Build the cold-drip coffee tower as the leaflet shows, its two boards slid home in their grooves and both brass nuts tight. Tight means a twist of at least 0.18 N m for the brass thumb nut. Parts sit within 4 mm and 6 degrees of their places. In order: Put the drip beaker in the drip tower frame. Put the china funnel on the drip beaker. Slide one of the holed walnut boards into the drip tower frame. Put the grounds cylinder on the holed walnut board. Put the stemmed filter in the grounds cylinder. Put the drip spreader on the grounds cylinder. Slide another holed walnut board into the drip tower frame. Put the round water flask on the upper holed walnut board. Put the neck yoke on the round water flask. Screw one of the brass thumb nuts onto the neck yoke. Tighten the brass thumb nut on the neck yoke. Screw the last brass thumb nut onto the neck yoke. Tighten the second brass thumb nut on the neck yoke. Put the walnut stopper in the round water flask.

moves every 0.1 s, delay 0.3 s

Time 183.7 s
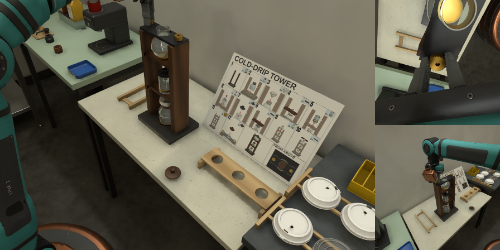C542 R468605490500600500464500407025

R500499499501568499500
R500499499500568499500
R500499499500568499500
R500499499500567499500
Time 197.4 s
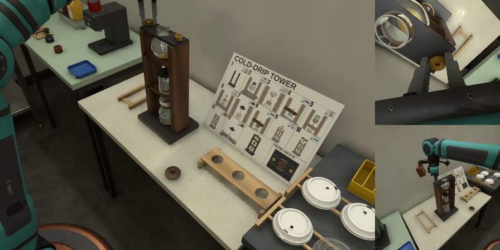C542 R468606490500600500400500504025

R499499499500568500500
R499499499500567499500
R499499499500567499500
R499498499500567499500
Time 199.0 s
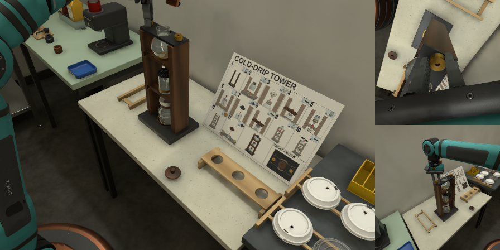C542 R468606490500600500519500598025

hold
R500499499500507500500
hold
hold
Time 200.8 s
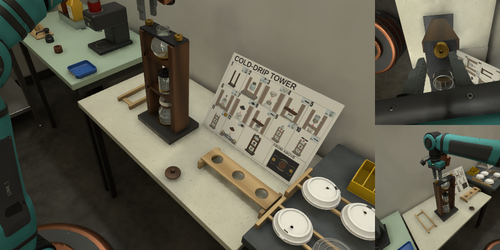C542 R468598485500600501562499578037

R506525443
R508536448
R509542452
R509546456
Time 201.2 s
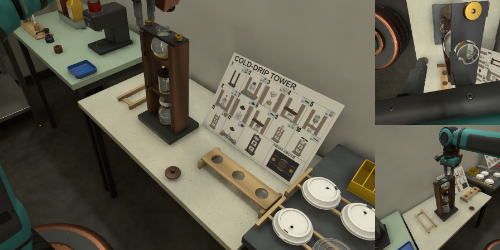C542 R469597465499600503561498580037

R509549459
R510552462
R510553463
R510554465499500499500
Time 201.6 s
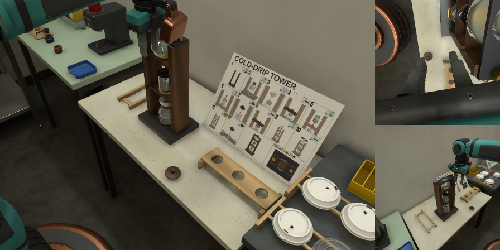C542 R473612449498600503561498580037

R510554467
R510555469
R511556470499500499500
R511557471
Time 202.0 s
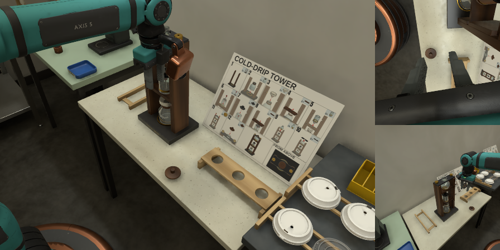C542 R477632436499600503560498580037

R510557472499500499500
R510557472499499499500
R510557473
R511558474498499500500
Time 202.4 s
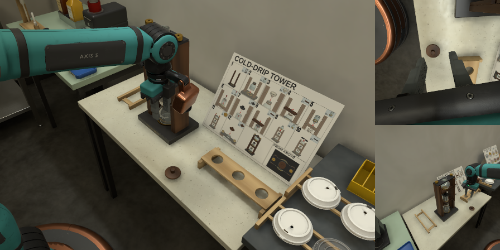C542 R481652426499600502560499580037

R510557476498499500500
R509549479
R507539483500499499500
R504523489
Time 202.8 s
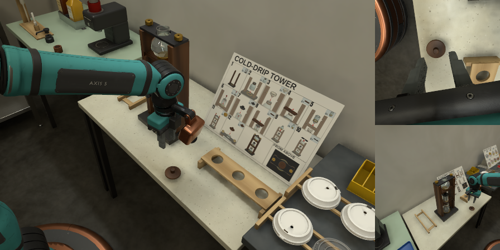C542 R485673417499600501560500580037

hold
hold
hold
hold
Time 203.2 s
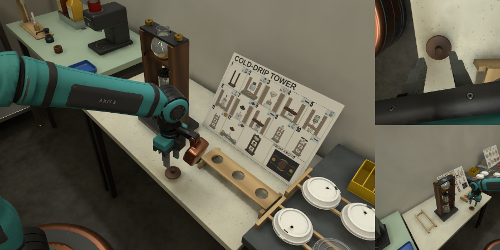C542 R488686412499600501559500581037

R499499500
hold
R499499501
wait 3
R500508500499500500500
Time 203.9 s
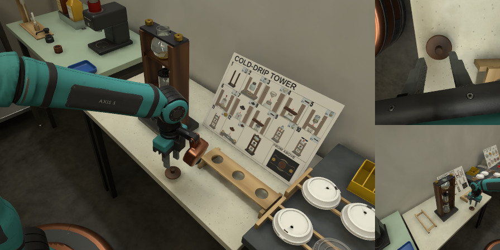C542 R488687412499600501559500581037

R500517500
R501524500
R500524499500500499500
R500520499
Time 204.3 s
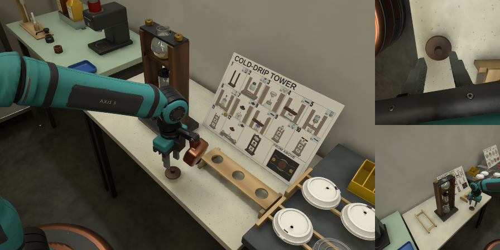C542 R488688412500600500559500581037

R499514499
R499508499
hold
hold
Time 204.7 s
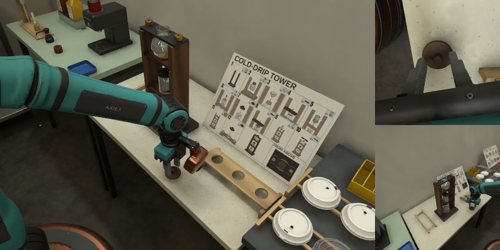C542 R488696412500600500559500581037

hold
R499499500500500500463
hold
hold
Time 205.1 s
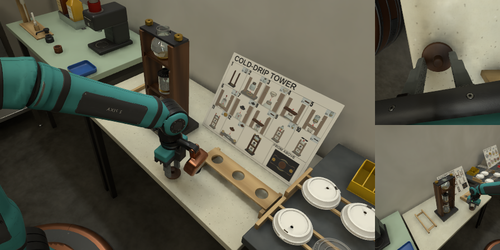C542 R488698412500600500559500581037

hold
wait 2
R499485501
R497470503
R495451508
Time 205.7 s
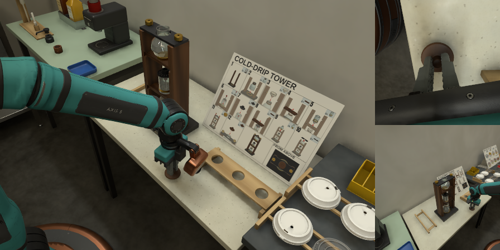C542 R488698412500600500559500581014

R492441512
R491435515500499500500
R491433517
R491433519
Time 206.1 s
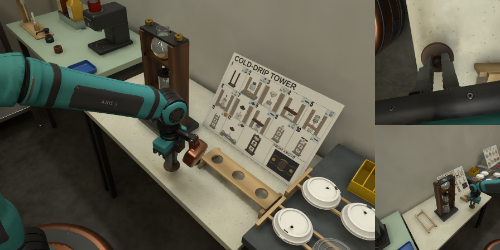C542 R487687413500600500559500581014

R491434520
R491434522500499501500
R492435523
R492436525
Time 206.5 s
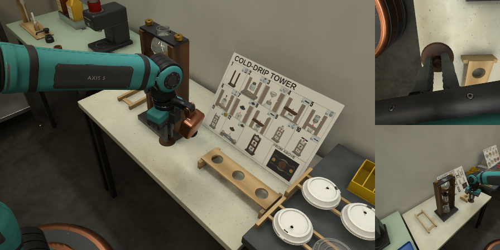C542 R484664420501600500558500581014

R493437527500499500500
R493438529
R494438531
R494440534500499501500
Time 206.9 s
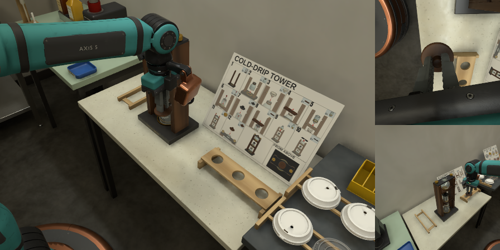C542 R481641428500600499557500582014

R494441536500498501500
R495443539
R496445541
R498448545501498500500
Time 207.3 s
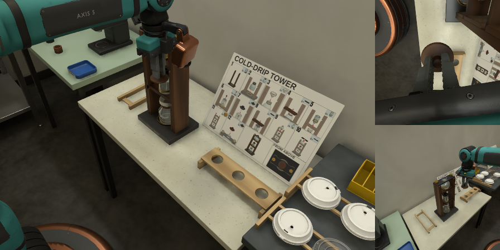C542 R479619439501600499556500583014

R499453549
R501462554
R504473556500499501500
R506491550
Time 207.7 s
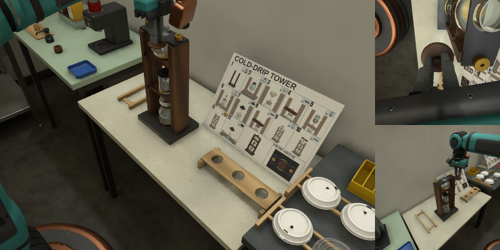C542 R478600454501600499555500584014

R507506539
R505510523
hold
hold
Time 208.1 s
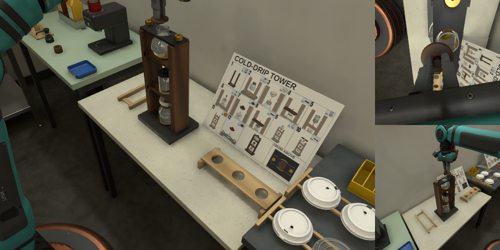C542 R479592472500600499554501584014

hold
hold
hold
R500504499
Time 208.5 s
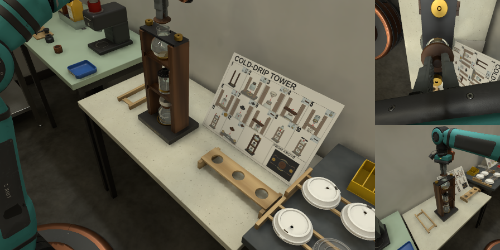C542 R480595477500600499554501584014

R501509498
R501511498
R500510498
R499509499
R499508499
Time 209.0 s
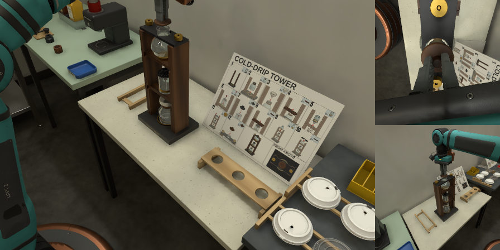C542 R481597476500600499554501584014

R499505500
hold
hold
R499499499
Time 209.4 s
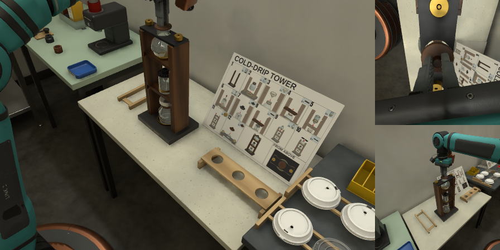C542 R481600476500600499554501584014

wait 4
R499499498
hold
hold
hold
R499499499500500500513
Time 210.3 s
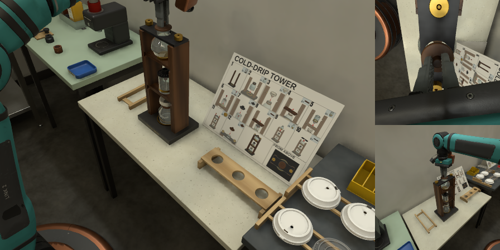C542 R481601476500600499554501584014

hold
hold
hold
hold
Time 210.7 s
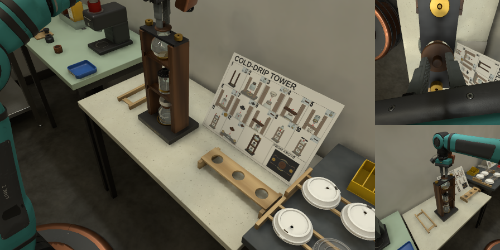C542 R481601476500600499554501584027

hold
R499485500
R499472499
R496464496
R491466492
R481474483
R470482473500500500508
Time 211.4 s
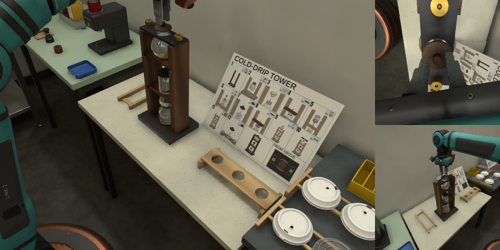C542 R481597476500600499554501584027

R462488465
R458490462500500500540
R463492467500500500540
R470494473500500500524
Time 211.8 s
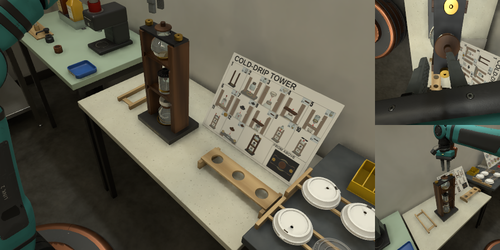C542 R475587471500600499554501584035

R482496484
R491498492
hold
hold
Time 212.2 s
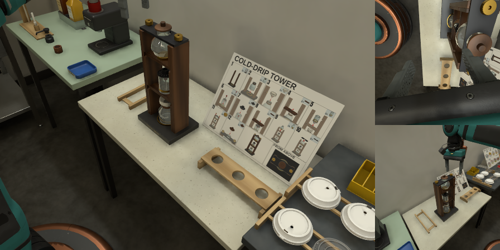C542 R462585459500600500554500584080

hold
hold
hold
hold
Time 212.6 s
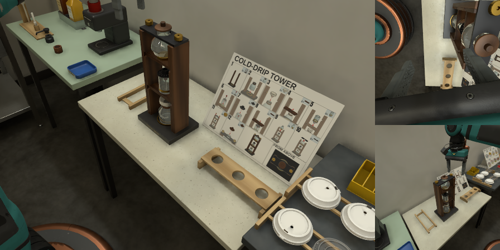C542 R460584457500600499554501584080

hold
hold
hold
hold
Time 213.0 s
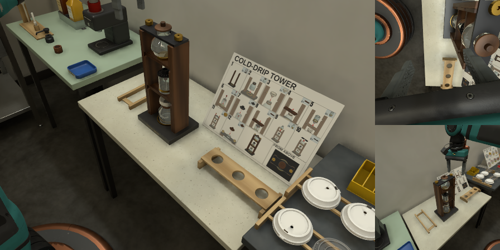C542 R460584457500600499554501584080

hold
hold
hold
hold
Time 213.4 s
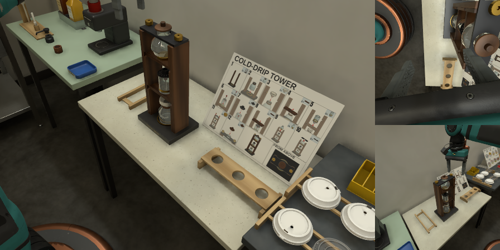C542 R460584457500600499554501584080

done
